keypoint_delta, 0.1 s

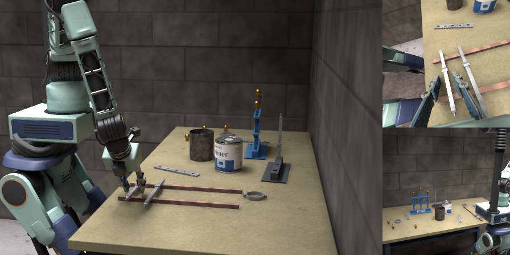R -174 501 1362, 11 79 60, 98 0 -18, 36. Base. Camera 533, 0 23 97, 100 0 0

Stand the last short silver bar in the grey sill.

R500505500501501499501500499 B500500500
